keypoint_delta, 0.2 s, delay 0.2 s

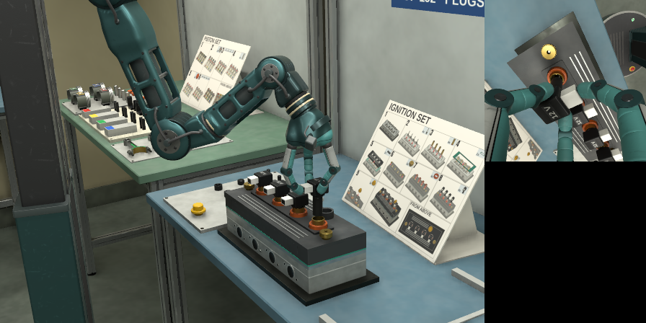R 110 508 1303, 0 100 0, -84 0 54, 33, tips 0 -25 152, 21 12 152, -22 13 152. Base. Camera 715, -2 33 95, 100 6 0

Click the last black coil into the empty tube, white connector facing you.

R496528503494500504520502489t500510496i488493495m512491494 B500500500
